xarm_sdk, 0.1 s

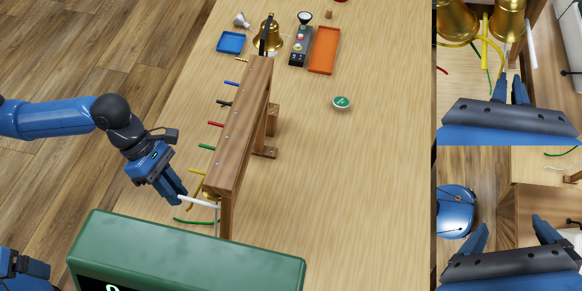R 456 -1 985, 17 43 -89, 89 32 32, 94. L 648 272 1020, 62 -2 -79, -3 -100 0, 15. Camera 1007 -332 1926, -28 62 -73, 90 43 2
right.set_servo_cartesian([456.2, -1.0, 985.4, 159.9, -19.4, 116.4])
right.set_gripper_position(850)
left.set_servo_cartesian([648.4, 271.7, 1020.4, 180.0, -38.2, -1.7])
left.set_gripper_position(138)

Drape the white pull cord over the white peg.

right.set_servo_cartesian([455.5, -1.0, 985.8, 159.8, -19.4, 116.4])
left.set_servo_cartesian([624.2, 268.3, 990.0, 179.8, -38.8, -1.7])
left.set_gripper_position(328)
